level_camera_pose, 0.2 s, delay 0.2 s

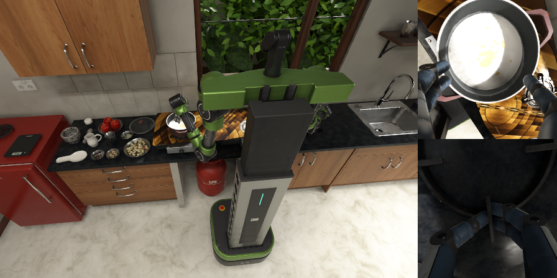R 786 1198 1298, 0 100 0, 83 0 -57, 0, tips 0 -5 143, 12 9 146, -12 11 145. L -196 932 1161, -15 96 26, 42 -17 89, 100, tips 0 59 145, 12 -58 147, -12 -58 147. Base. Camera 1982, -1 71 71, 100 1 0
R696800574500600500583500443000t500500500i500500500m500500500 L451733540485596526542483589100t500500500i500500500m500500500 B500500500

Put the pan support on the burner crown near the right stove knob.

R695795574500600500583500444000t500520488i500479489m500484492 L451733540485595526542483589100
